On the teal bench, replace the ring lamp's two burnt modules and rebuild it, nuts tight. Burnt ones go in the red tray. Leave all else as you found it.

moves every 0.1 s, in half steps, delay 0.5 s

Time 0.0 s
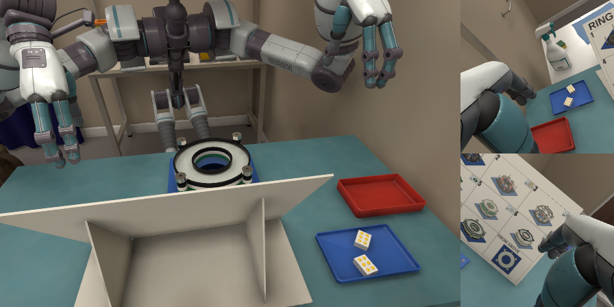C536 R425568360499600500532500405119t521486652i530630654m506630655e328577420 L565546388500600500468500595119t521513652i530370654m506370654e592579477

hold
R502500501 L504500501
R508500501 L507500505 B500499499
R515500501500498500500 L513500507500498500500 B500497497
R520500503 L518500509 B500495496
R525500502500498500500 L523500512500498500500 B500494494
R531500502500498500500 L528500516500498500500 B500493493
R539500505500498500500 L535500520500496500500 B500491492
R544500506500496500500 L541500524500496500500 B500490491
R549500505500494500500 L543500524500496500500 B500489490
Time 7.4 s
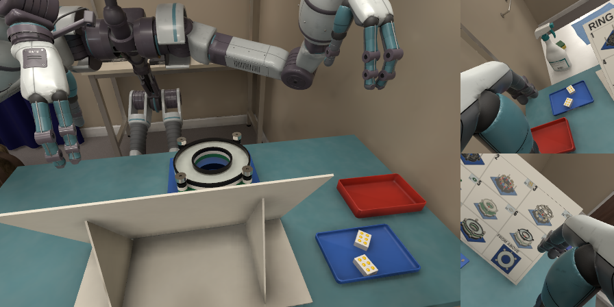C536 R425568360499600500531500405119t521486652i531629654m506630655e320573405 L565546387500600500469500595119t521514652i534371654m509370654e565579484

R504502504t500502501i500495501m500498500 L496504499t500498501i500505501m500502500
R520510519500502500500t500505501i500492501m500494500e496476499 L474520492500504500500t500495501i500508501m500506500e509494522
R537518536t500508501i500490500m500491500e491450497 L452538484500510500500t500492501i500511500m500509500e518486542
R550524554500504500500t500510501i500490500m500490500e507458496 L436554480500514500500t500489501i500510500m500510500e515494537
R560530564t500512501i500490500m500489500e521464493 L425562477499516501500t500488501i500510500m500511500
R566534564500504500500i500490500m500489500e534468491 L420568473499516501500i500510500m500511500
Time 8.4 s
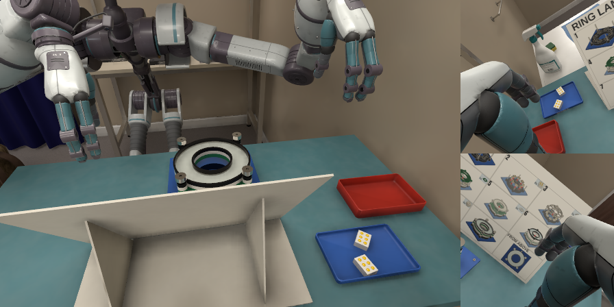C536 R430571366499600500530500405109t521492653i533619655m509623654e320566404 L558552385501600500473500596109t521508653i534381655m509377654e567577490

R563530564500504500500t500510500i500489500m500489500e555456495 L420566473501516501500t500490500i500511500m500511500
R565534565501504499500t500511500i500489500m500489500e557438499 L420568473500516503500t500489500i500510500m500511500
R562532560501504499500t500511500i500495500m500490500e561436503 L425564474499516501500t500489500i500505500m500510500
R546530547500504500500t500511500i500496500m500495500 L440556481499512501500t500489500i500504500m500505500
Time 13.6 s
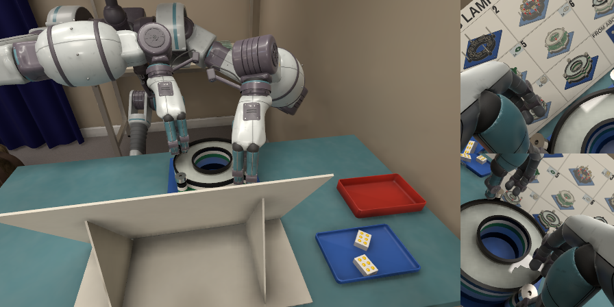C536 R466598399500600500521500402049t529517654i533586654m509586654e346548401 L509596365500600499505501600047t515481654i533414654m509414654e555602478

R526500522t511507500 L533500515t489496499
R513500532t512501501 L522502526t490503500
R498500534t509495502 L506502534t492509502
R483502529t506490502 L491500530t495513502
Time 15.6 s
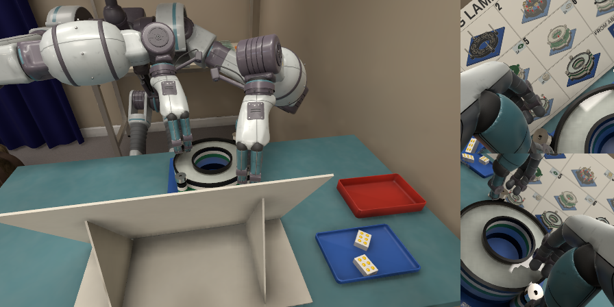C536 R468598400500600500521500402044t517522654i533586654m509586654e349547401 L511597366500600499505501600043t522477654i533414654m509414654e556601480

R494502463t504517497 L487502465t501483497e488498472
R511502466t506516497 L504504465t498484497
R524500476t506510498 L521502473t496492498
R531500494500500500500t502499501 L527500487t497504501
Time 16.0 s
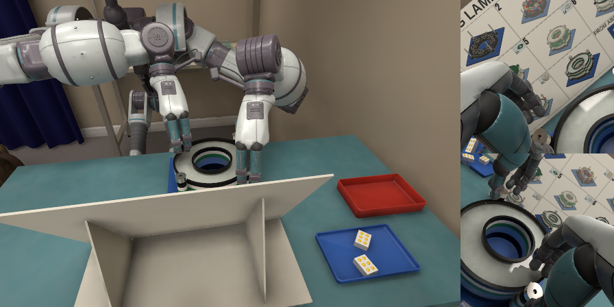C536 R468598400500600500521500402043t518523654i533586654m509586654e348547401 L511596366500600499505501600042t522476654i533414654m509414654e556602479

R528498505t500491502 L527496498t497509502
R519498515t499490502 L524498509t498511502
R513500524t499490501 L520500519t497513502
R503502531t499489502 L510500530t498514502
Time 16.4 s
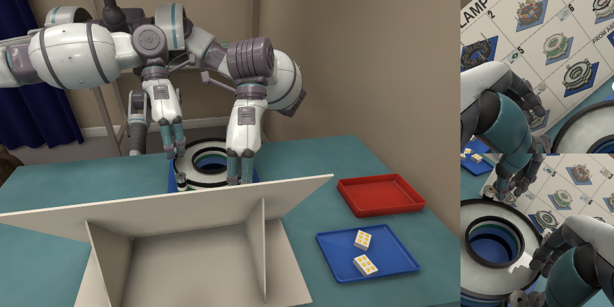C536 R465598393500600500521500402028t520537651i533586654m509586654e346549401 L507597360500600500505500600028t525462652i533414654m509414654e553602474

R492502534t498486502 L499502535t499517502
R476502527t496483503 L484502531t502517502
R465502516t493481503 L469498520t504512501
R462502496t491486501 L465498505t504505501
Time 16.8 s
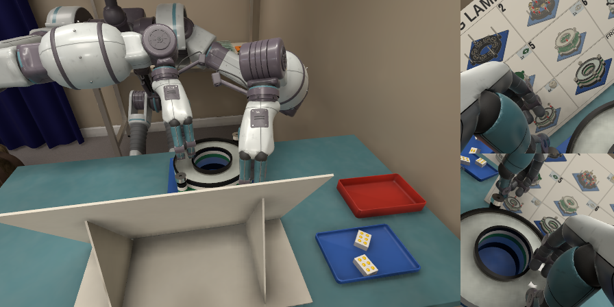C536 R471598393500600500521501402028t522538652i533586654m509586654e351548401 L512596358500600499505501600027t523461652i533414654m509414654e554601475

R467502482t490494500 L469502489t503501500
R483502472t493501499 L480502478t502497500
R497502469t497505500 L492502473t502493500
R511502474t500508500 L505500472t500490500
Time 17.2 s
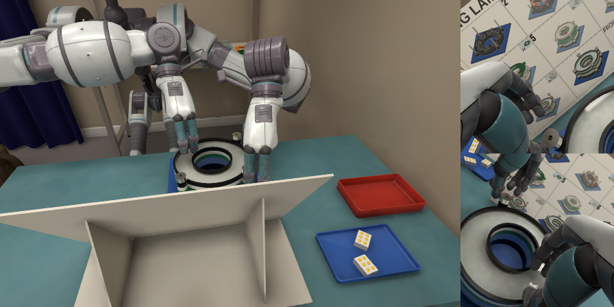C536 R472598399500600500521500402032t528533652i533586654m509586654e352548401 L514597364500600499505501600041t518475653i533414654m509414654e557601480

R519500480t503509500 L517500474t498487499
R528500491t506511499 L528500483t494486499
R534502502t509510499 L535502492t491489498
R530502518t509506500 L538502506t488491498
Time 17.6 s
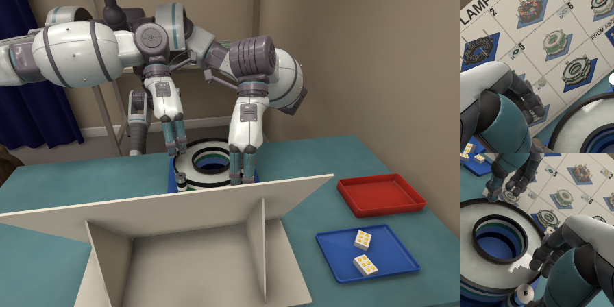C536 R465598396500600500521500402048t518518654i533586654m509586654e346548401 L507597363500600499505501600049t523483654i533414654m509414654e554602476

R523502528t512502501 L530502521t487499499
R508500535t510496502 L515502531t490506501
R491502533t506492502 L501502534t494510502
R476502522t501491502 L485500527t498511502
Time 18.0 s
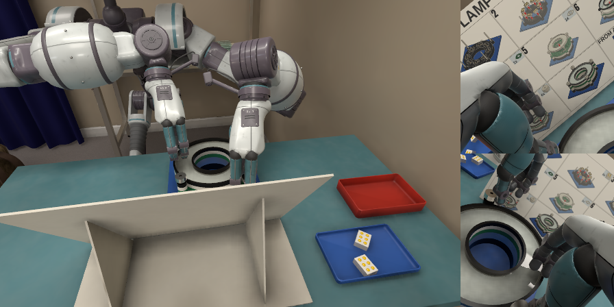C536 R467598392500600501521501402039t514527653i533586654m509586654e348548401 L508596359500600500504500600040t531474654i533414654m509414654e553602473

R469502509t497492501 L475498517500500500500t502509501
R469500495t494495500 L469500503t505507501
R471502483t491499499 L469502489t509503501
R480502472t491505499 L476502476t511498501
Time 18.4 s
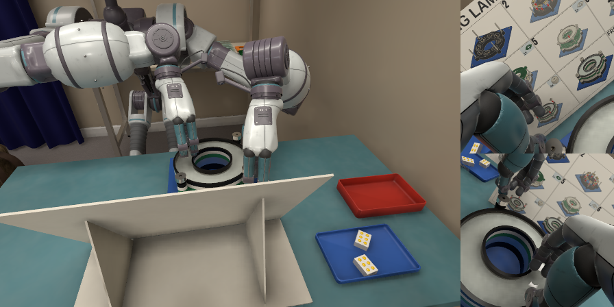C536 R472598396500600501522501402028t526538652i533586654m509586654e353548401 L515596361500600499504501600026t517460651i533414654m509414654e555601477

R492502465t492510499 L487502468t509492500
R511502469t497512499 L504504467t504489499
R525504477t501510499 L518504473t500489499
R531502494t503506499 L529500484t497493499
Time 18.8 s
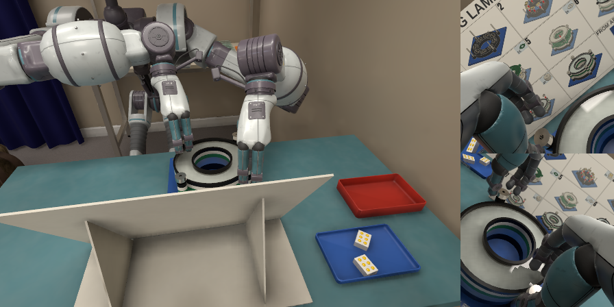C536 R468597400500600500521500402044t529522654i533586654m509586654e349548401 L511596366500600499505501600042t511475653i533414654m509414654e556601480

R530500507 L534500497t494496500
R523500519t505499501 L531500511t493501500
R516500527t504496501 L523500522t493506501
R503502531t504492502 L510502530t496510501
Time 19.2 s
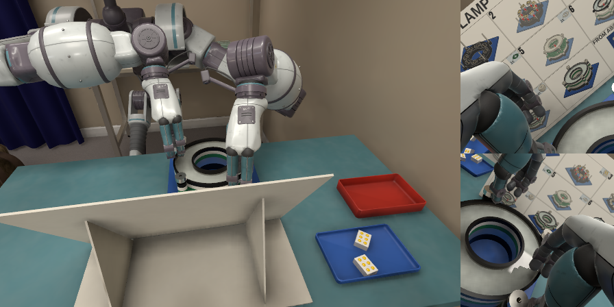C536 R465598393500600501521501402039t517527653i533586654m509586654e345548401 L506596360500600499505501600041t526475654i533414654m509414654e553602473

R489502534t501495502i500499500m500499500 L498502534t500505501i500501500m500501500
R472502540t497499501i500495500m500495500 L485500541t503498501i500504500m500504500
R464500540t495503501i500492500m500492500 L477498547t504492501i500508500m500508500
R471500524t494502500i500490500m500490500 L481500531t504493500i500510500m500510500
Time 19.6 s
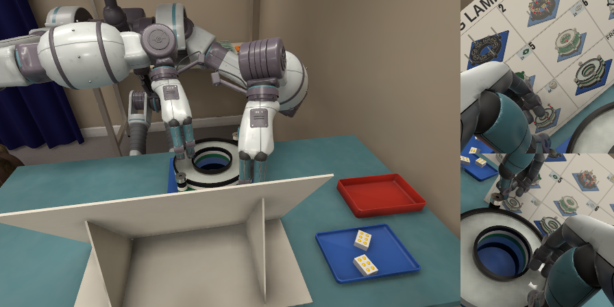C536 R471598393500600501521501402028t519538651i533586654m509586654e351548401 L513596359500600499504501600027t523461652i533414654m509414654e554601474

Rt496501500i500501500m500501500 L492500509t503499500i500499500m500499500
Rt499503498i500502499m500502499 Lt502495498i500501499m500501499
Rt500507498i500501499m500502499 L501502499t502490498i499502499m500502499
Rt501510497m500498499 Lt501486496i499506498m500505498
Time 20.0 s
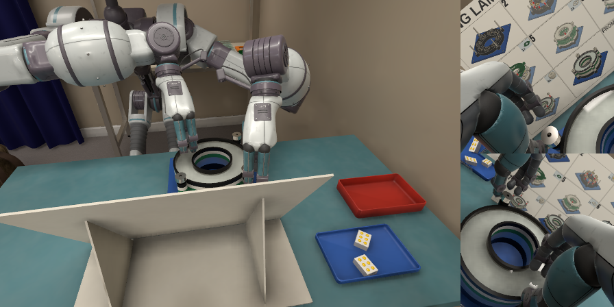C536 R471598401500600500521500402029t528535653i533585654m509585654e352548401 L514597366500600499504501600033t517468653i533415654m509415654e557601481

Rt501511497i499497499 Lt501487497m500504499
R499500499t501510497m500497499 Lt501488497i500505499m500504499
Rm500498499
Rt501510498i500497500m500497499
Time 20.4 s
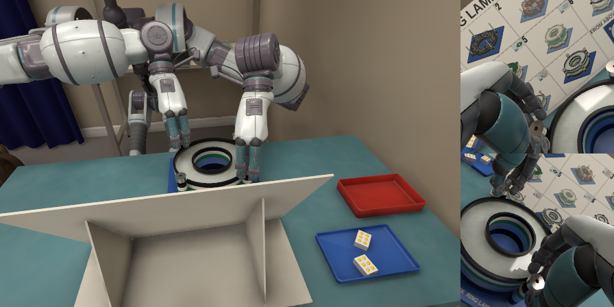C536 R466598404500600500521500402023t522536653i534579654m509579654e349547401 L511596370500600499505501600023t521463653i533420654m509420654e558601483

hold
R500500494500494500500 L500500497500494500500
R500500494500462500500t501511497i500496499 L500500497500462500500
R499498496500426500500t501512497m500497500 L500498497500426500500
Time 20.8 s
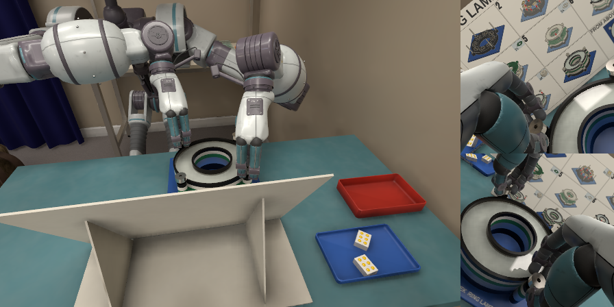C536 R467598404500600500521500402019t522539652i533579653m509579653e349547401 L511596370500600499505501600017t521460652i533422654m509423653e558601484

R497496494501410499500 L499496496500410500500e474502447
R497492494500414497500 L499494496501412499500e482476444
R500482494500446497500t501512497i499496499m500496499 L500486497500444497500e498454462
R496470496501484496500i499495499 L504476499e510450484
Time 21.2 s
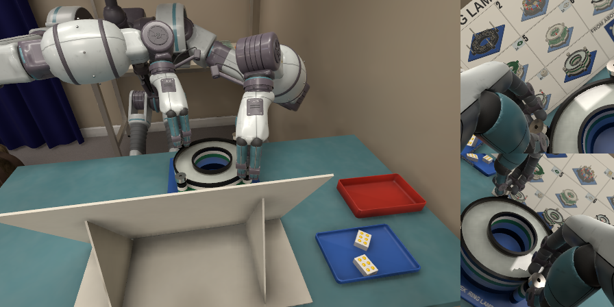C536 R467598404500600500523501403018t522539652i533578654m509577653e349547401 L511596370500600499503501600017t521460653i534422654m509423654e558601483

R473470493500518497500 L525478502500502500500e520464514
R446482492500538500500m500495498 L547488506500510500500t502487496i499506498m500505498e527476538
R431498491500546500500 L564506512500514500500e534482560
R428518488500548500500 L571524513500516500500e537484574
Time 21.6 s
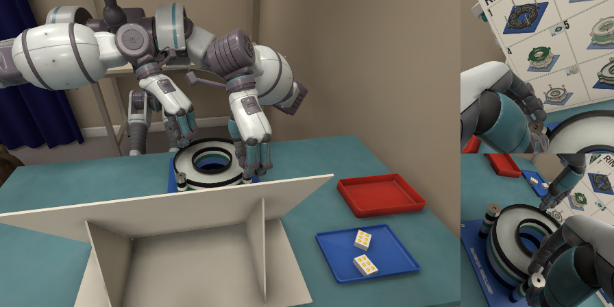C536 R467597404498600500568501427017t522540652i534578654m509577654e334551402 L511596370498600499453500588017t521460653i534422654m509423653e554600475

R440544490501550501500 L565546510500516500500e532486576
R457564492501550501500e503528497 L554562508500516500500e527494573
R474576495500550503500 L537576505500516500500e518510565
R484580499499548504500 L521580504499516501500e511514552
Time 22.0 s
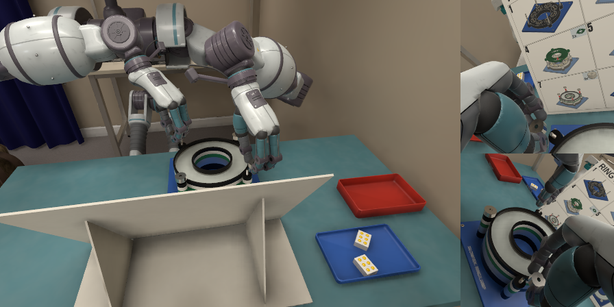C536 R463592403500600500572500431017t522541652i534578654m509578654e328548403 L514592370499600499441500581017t521459653i534422654m509423654e558592477

R492574500497544503500 L511570503499514501500
R497566500499536501500 L504550501500508500500
R500548500499520501500 L499534501500504500500t502488497
R500528500500508503500t501508498i499495499m500496499 L499522501t502491498i499505499m500504499
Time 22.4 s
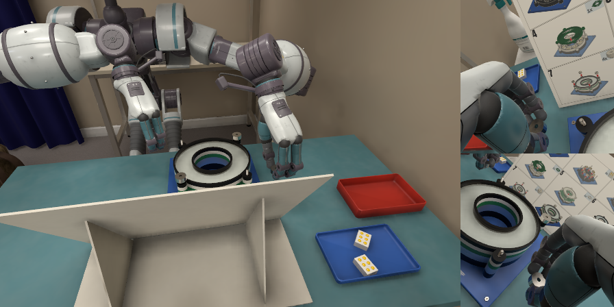C536 R448600401501600501538500408017t522541652i534578654m509578654e323551404 L529601373500600500453500588016t522459652i534422654m509423654e565589492

R499512501t500503500i500498500m500499500 L500510500t501497500i500502500m500501500
R500504503500502500500t500499500i500501500m500501500 L500500500499502499500t499500500i500499500m500499500
R500500500
Ri500501500m500501500 L500502500t500500499i500499500m500499500
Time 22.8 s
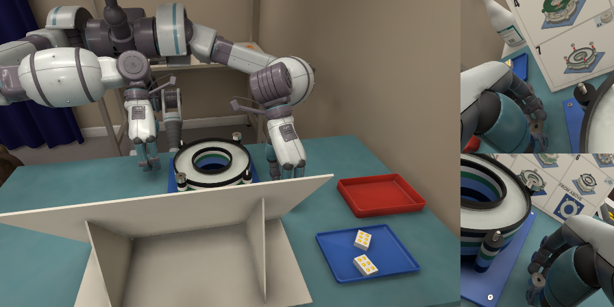C536 R446616400501600500507500400017t522541652i534578654m509578654e330559402 L532615373500600500461500592016t522459652i534422654m509423654e567592500

Rt500499500i500501500m500501500 Lt500501500i500499500m500499500
Rt500497500i500503500m500503500 Lt500503500i500497500m500497500
Rt500491500i500508500m500508500 Lt500509500i500492500m500492500
Rt500489500i500509500m500509500 Lt500514500i500491500m500490500
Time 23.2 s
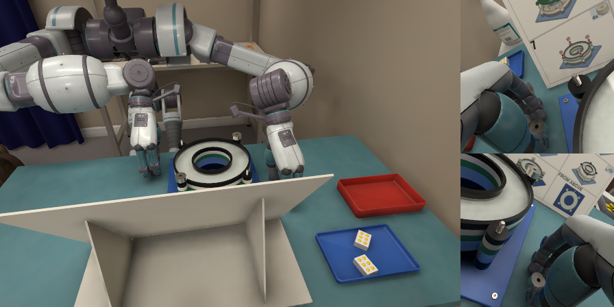C536 R446619400500600500503500400018t522540653i534579654m509578654e332561402 L532618373500600500463500593018t522460653i534421654m509422654e567592501

Rt500492500i500506500 Lt500514500m500493500
Lt500511500i500498500
L500500500
R501478499500498500500 L499480501500502500500
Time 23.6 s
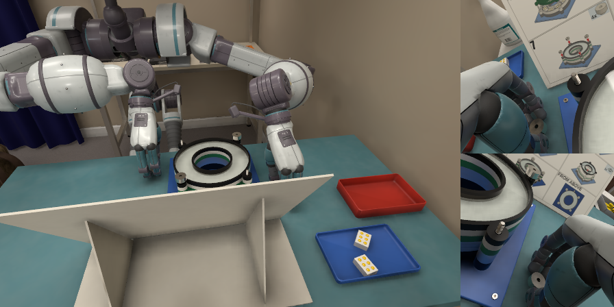C536 R446619400500600500503500400022t522538653i534580654m509580654e332561402 L532618373500600499463501593021t521461653i534419654m509420654e567592501

R503446497500492500500 L496452504t500499500
R508420489500486500500 L486430520499504501500t500495500
R517408477500480500500 L471424539500508500500t500499500
R532414458500478500500t500501500 L458430554500510500500t500497500i500502500m500502500
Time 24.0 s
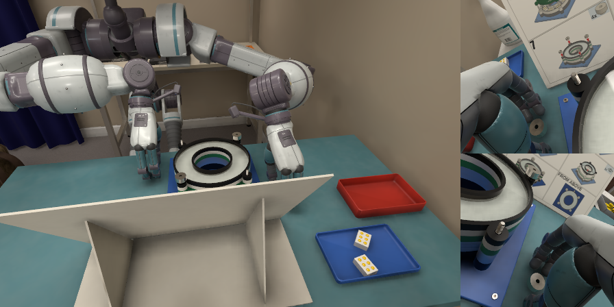C536 R446619400500600500503500400040t522528653i534589654m509589654e332561402 L532618373500600500463501593044t521476653i534411654m509411654e567592501

R547430440500476500500t500505500i499498500m500498500 L450444566501510501500t500500501i500499500m500499500
R557452427500476500500t500501500i500499500 L446456570501508501500t500495500i499501500m500501500e518456539
R561468417499476499500t500502500i500499500m500499500 L443464573501508501500t500499500e516452541
R562482413499476499500t500498500 L442466577501508501500t500499500i500499501m500499501e513450541
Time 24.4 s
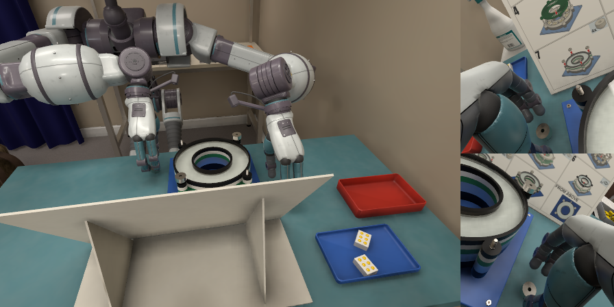C536 R446609399500600500509500400040t521528653i534589654m509589654e331555402 L531610375500600499465501594045t521477653i534411654m509411654e567589501

R564488414500476497500i500499500m500499500 L442470577501510501500t500495499i500502500m500502500e512450542
R555494426499480496500 L450478566501508501500t500498500i500501500m500501500e511456538
R541504443497486497500 L461490552503506503500t500497500i500503500m500502500e505460527
R525506466497492497500 L476498530503504503500t500502500i501500500m500500501
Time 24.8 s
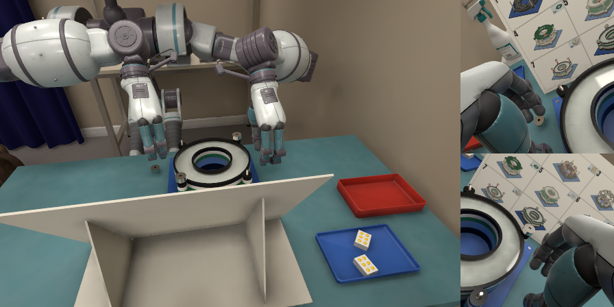C536 R456594387499600501526501403036t522531653i533587654m509588654e334547402 L520597388500600499471501596043t521475653i534412654m509411654e571581507

R508506486 L490500510t500501500i500499500m500500501
Li500499500m500500499
R500502500 Lt500499500m500500499
hold
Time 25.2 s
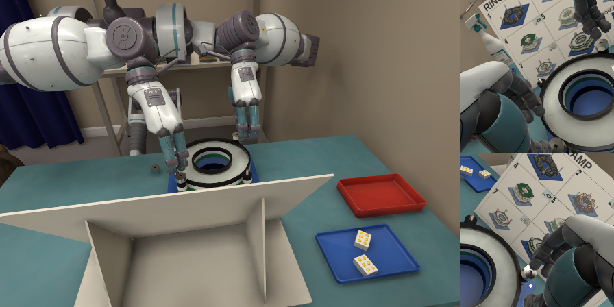C536 R469591369498600501542502409037t521529653i534587654m509587654e343547401 L509591404501600498477502597037t521470653i533413655m509413654e573570516

hold
R501518501500498500500 L501520501
R501534501 L501536501
R500536500 L501534501
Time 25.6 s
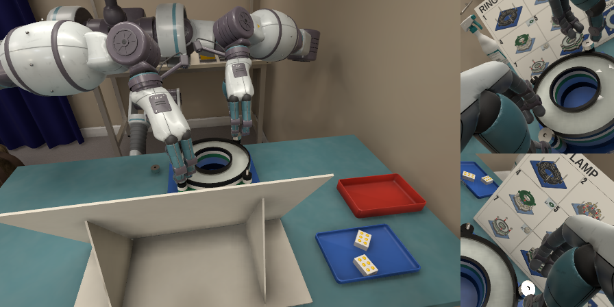C536 R472591365499600500545501411037t521529653i534587654m509586654e345548401 L505590408500600499479501598038t521472653i534413655m509413655e574567518

R499524496m500501500 L499524499
R498512476 L493512476e497544469
R501504456 L488504455
R505502452 L491502452
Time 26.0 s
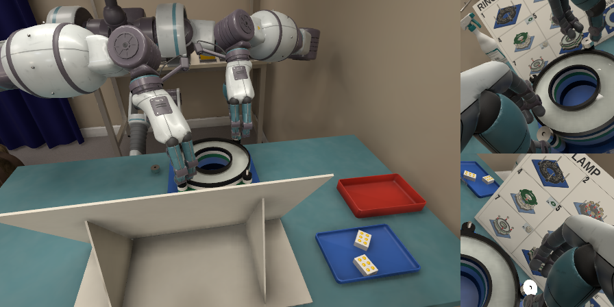C536 R472594365500600500546500411037t521529653i534587654m509586654e345549401 L506593408500600500479500598038t521471653i534413655m509413654e574566519

R509502462t500506500 L499502460
R518502473t502511499 L514502469t499489499
R529502484t504512499 L525502477t496488499
R534500499t506510499 L532500490t494489499
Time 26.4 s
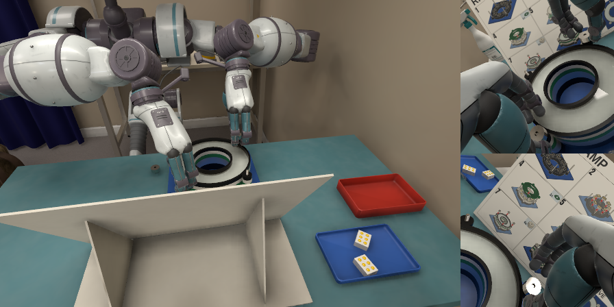C536 R472598363500600500546500411038t521529653i534587654m509587654e345552401 L505597406500600499479501598038t521471653i534413655m509413654e574568518

R533498515t507507500 L534500502t491494499
R526498528 L529500516t491499500
R513500532t506497501 L519500527t493504500
R496500530t503495501 L503500531t495507501
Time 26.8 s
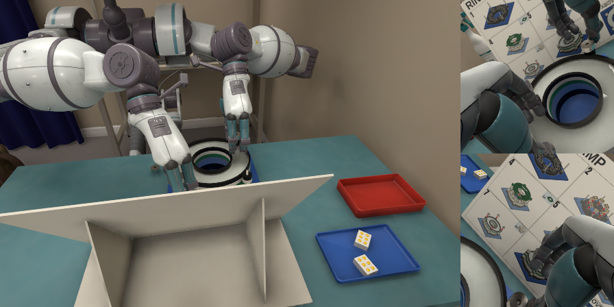C536 R473598355499600501546501411040t517526653i534587654m509587654e348553401 L504597398500600500479500598040t527473654i534413655m509413654e571580507

R482500524t501493501 L491500530t498509501
R473500513t498492501 L478500520t501510501
R467502502t495491501 L470500510t503509501
R470502488t493492501 L467500496t506507501
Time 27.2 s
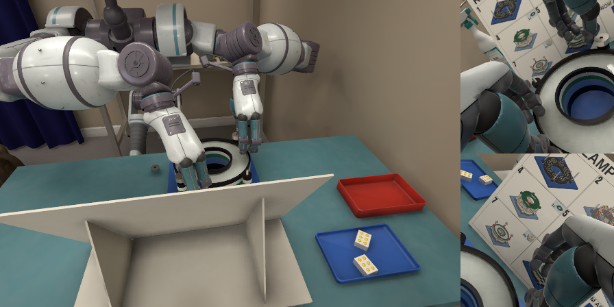C536 R479598356499600500546501411029t523537652i534587654m509587654e353552401 L510597398500600500478500598028t521462652i534413655m509413654e572575512

R474502475t491494501 L470500485t509502501
R484504465t490499500 L480500472t511497501
R498504462t490507499 L494502466t511492501
R515502467t492513499 L511502466t508487500
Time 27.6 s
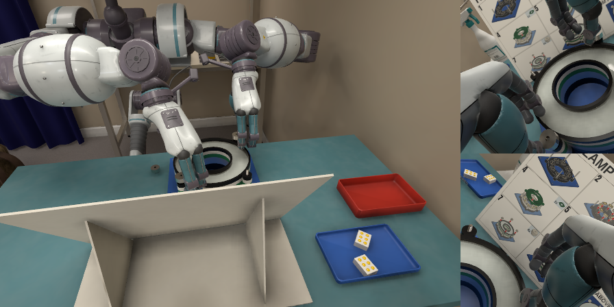C536 R477598362500600500546500411034t530533653i534587654m509587654e350552401 L509597404500600499479501598037t512470652i534413655m509413654e574568519

R529500481t497514499 L525502474t503486499
R534500499t501512499 L531500491t499488499
R531498514t505508499 L531498505t496492499
R522498524 L526498517t494498499
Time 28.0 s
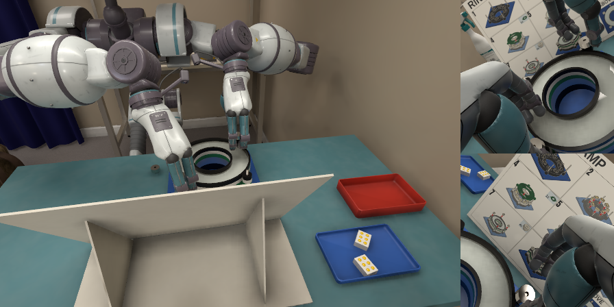C536 R472598358500600500546500411050t521516654i534587654m509587654e346552401 L503597401500600499479500598050t521483654i534413655m509413654e572577511

R512500531t506499500 L520500525t492503500
R499502533t507494501 L506502531t490509501
R485502530t507488503 L491502533t491513502
R473502519t505483504 L476502524t495517503
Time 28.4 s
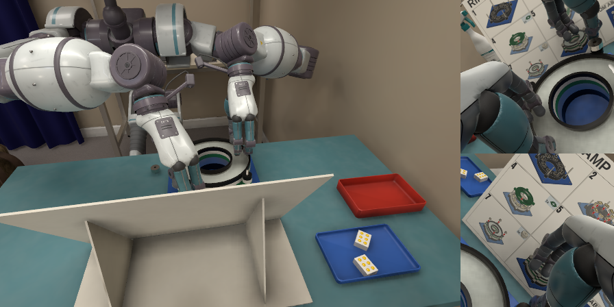C536 R477598355499600501546501411033t513533652i534587654m509587654e351552401 L508597397500600500479500598032t530465653i534413655m509413654e571580508

R466502506t500480504 L468500513t500519503
R466504489t494479503 L465500499t504514502
R471506475t492483502 L469500483t507507502
R483504466t492492501 L481502473t509501501
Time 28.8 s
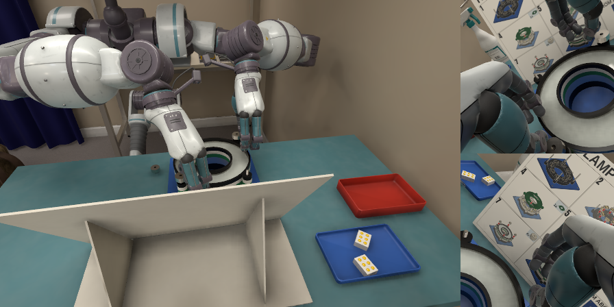C536 R479598360500600500546500411022t522544650i534587654m509587654e352552401 L511597401500600499478500598023t520457650i534413655m509413654e573571516

R499502466t492502500 L495502468t509494501
R516502471t492509500 L509502470t507489500
R528502483t494514499 L522502477t503485499
R532500495t499517499 L531500488t498485498
